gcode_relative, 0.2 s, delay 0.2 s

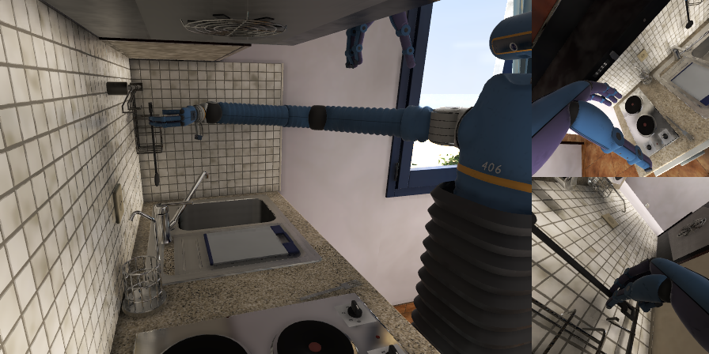R 1010 -529 1280, 100 0 0, 0 100 0, 8, tips 14 31 144, 23 54 143, 6 54 143, -9 36 58. L 533 60 1449, 0 0 -100, -100 0 0, 116, tips 15 27 139, 23 -111 142, 6 -111 142, -10 -112 137. Camera 948 653 1402, -27 -92 -28, -96 28 1

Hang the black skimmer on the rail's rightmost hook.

T1 G91 G1 X2.4 Y-3.1 Z0.1 A0.0 B0.0 C0.0 S0.0
